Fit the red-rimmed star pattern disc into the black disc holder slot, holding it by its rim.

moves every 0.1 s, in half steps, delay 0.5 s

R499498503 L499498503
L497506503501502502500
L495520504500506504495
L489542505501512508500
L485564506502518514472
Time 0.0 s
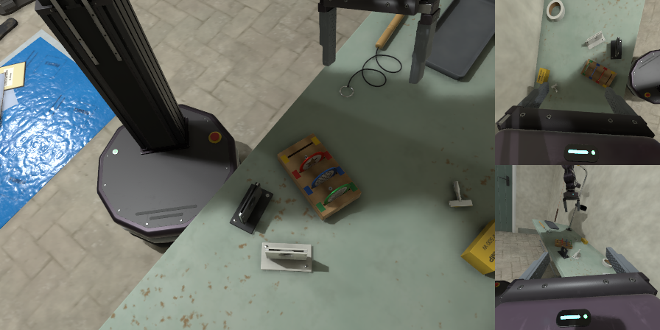C564 R389610278596507525526457413110e294546317 L528606330504590457421529553110e513483406

R498500501 L483578505502524521500
L483584505503526523467
L481586506503526523500
L479584507502526521482
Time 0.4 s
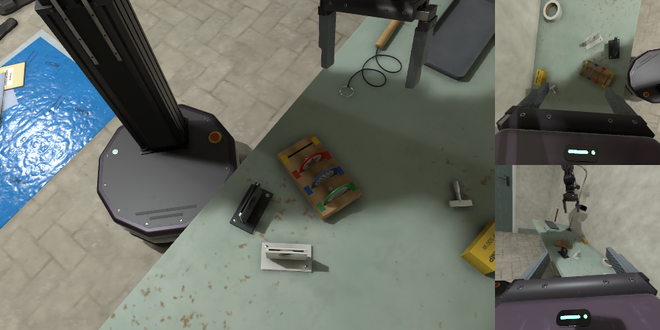C564 R389610278596507525526457413110e294546317 L528609331500590457422527556108e514485405

L478576505503524518500
L479568502502522516500
L481558501502518514500
L485546500502514510500
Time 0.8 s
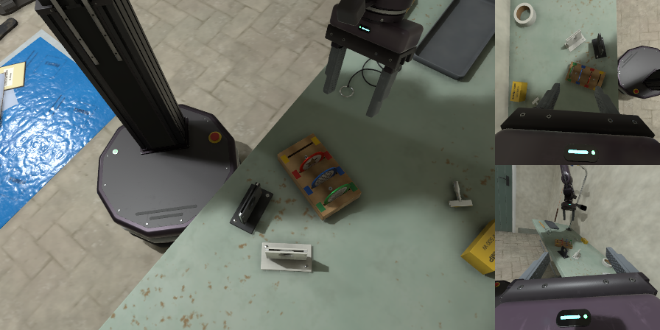C564 R389610277596507525526457413110e294546317 L524627331478589461430514570061e522498398

L489532500502508506500
L491520499501504502500
L496510500
L496502502500500500500
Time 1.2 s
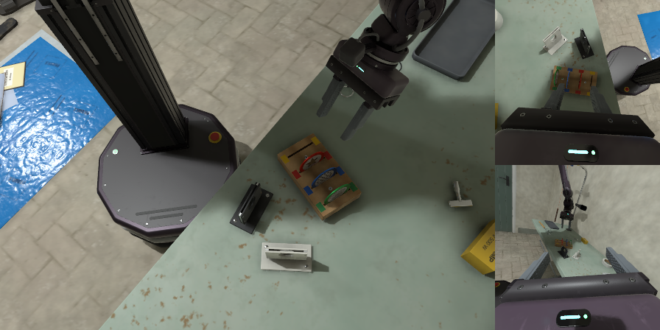C564 R389610278596507525526457413110e294546317 L520644332459585468443503582050e527516391

hold
hold
hold
hold
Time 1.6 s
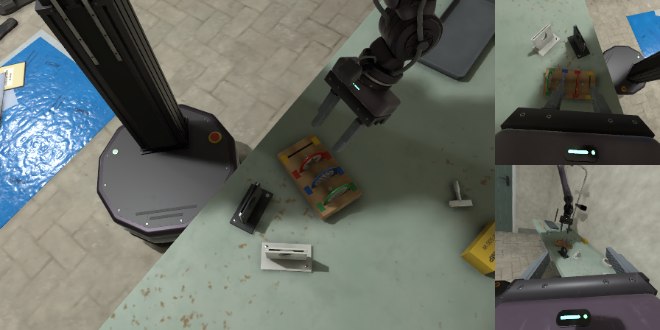C564 R389610278596507525526457413110e294546317 L518651331453584471448500585050e527526388

hold
L497496503
hold
hold
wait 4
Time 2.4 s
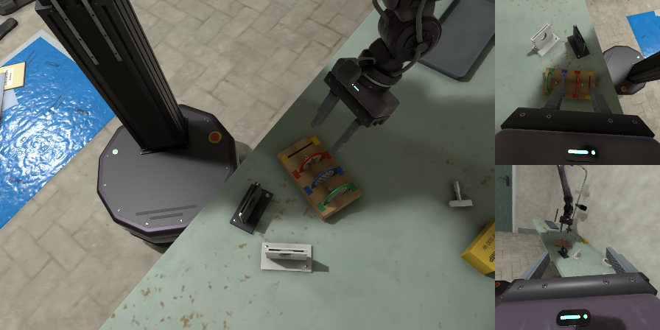C564 R389610278596507525526457413110e294546317 L518651331453584471448500585050e527527388

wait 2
L496506500500500500488
L492520497500500500464
L487534495
L486542493
L489540494499500498500
L490530498
L494520500
